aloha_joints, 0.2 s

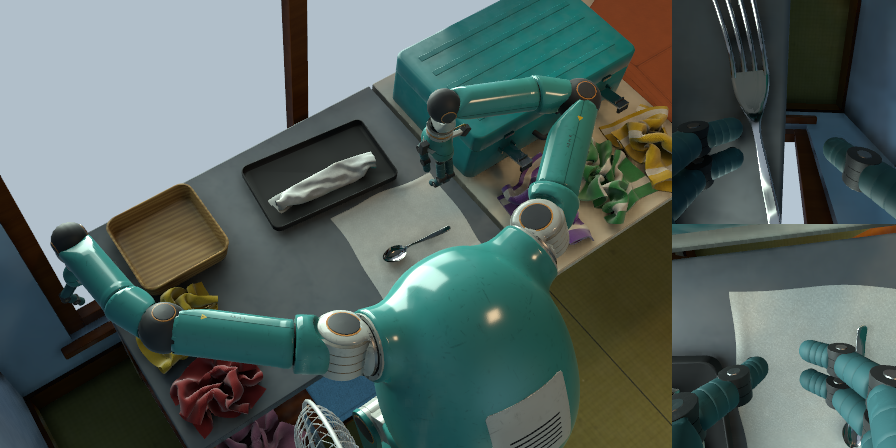R joints 105 83 -60 128 104 -94 -108, 405 -216 882, -3 1 -100, -100 2 3, 22, tips 0 -20 146, 12 19 147, -12 19 147. L joints 100 84 -81 53 -76 81 83, 570 572 797, 0 0 -100, -3 100 0, 54, tips 0 36 140, 12 -36 141, -12 -36 141. Torso joints 350. Base. Camera -403 595 2466, 43 -29 -85, -53 -85 2
[1.745, 1.462, -1.413, 0.917, -1.324, 1.415, 1.445, 0.43, 0.000, 0.036, 0.140, 0.012, -0.036, 0.141, -0.012, -0.036, 0.141, 1.838, 1.444, -1.047, 2.233, 1.810, -1.633, -1.879, 0.17, 0.000, -0.020, 0.146, 0.012, 0.019, 0.147, -0.012, 0.019, 0.147, 0.350, 0.000, 0.000, 0.000]

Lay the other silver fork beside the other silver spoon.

[1.748, 1.459, -1.413, 0.913, -1.325, 1.418, 1.454, 0.43, 0.000, 0.036, 0.135, 0.012, -0.030, 0.130, -0.012, -0.031, 0.130, 1.838, 1.444, -1.047, 2.233, 1.810, -1.633, -1.879, 0.17, 0.000, -0.020, 0.146, 0.012, 0.019, 0.147, -0.012, 0.019, 0.147, 0.350, 0.000, 0.000, 0.000]
